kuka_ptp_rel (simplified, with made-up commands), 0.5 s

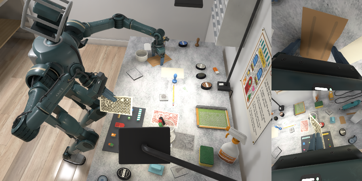R joints 123 75 -84 126 84 -87 -128, 434 -300 304, 71 0 -71, 0 -100 0, 0. L joints 85 46 -90 65 -92 85 57, 569 357 12, 0 0 -100, 61 -79 0, 105. Torso joints 270. Base. Camera 662 -948 1086, -13 67 -73, 98 18 -2

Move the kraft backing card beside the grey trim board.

R: GRIP(0.4)
L: GRIP(99.0)
